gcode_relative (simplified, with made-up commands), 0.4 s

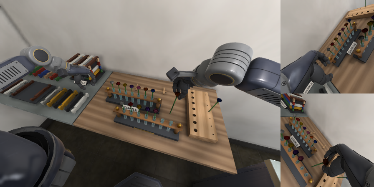R 454 -47 292, 0 0 -100, 94 34 0, 24, tips 15 28 124, 23 68 125, 6 66 125, -10 40 65, -21 39 58. L 451 410 228, 0 0 -100, -91 42 0, 32, tips 14 -23 124, 24 -70 125, 6 -70 125, -10 -40 66, -22 -39 59. Base. Camera 110 23 626, 66 19 -73, 27 -96 0

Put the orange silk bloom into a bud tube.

T1 G91 G1 X-28.1 Y30.8 Z-0.1 A0.0 B0.0 C0.0 S22.4
T2 G91 G1 X-0.1 Y0.3 Z-0.1 A0.0 B0.0 C0.0 S31.8
